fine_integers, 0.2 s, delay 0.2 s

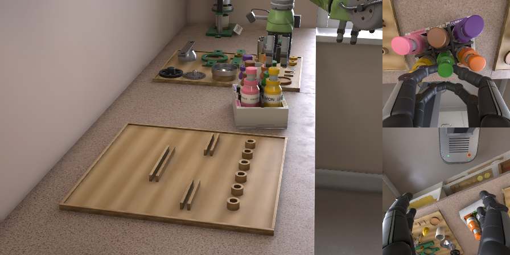R 354 -157 220, 0 0 -100, 0 100 0, 126, tips 18 -74 147, 18 74 147, -18 74 147, -18 -74 147. L 501 9 148, 1 0 -100, 33 -94 1, 20, tips 19 16 144, 18 -20 144, -18 -5 140, -18 4 140. Base. Camera -124 1316 591, 52 -75 -40, -82 -57 0
35358,-15723,21972,3,31402,19,12610,1842,-7382,14668,1842,7364,14674,-1842,7364,14674,-1842,-7363,14674,50053,914,14800,30924,5238,130,2043,1865,1619,14382,1842,-2024,14412,-1842,-469,13985,-1842,419,14000,0,0,0

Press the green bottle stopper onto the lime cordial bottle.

35664,-15698,21897,2,31430,21,12610,1842,-7381,14669,1842,7362,14675,-1842,7362,14675,-1842,-7362,14675,49967,1126,14348,30962,5256,-309,2390,1866,1904,14317,1842,-2191,14452,-1842,-605,14035,-1842,557,14058,3,11,-2
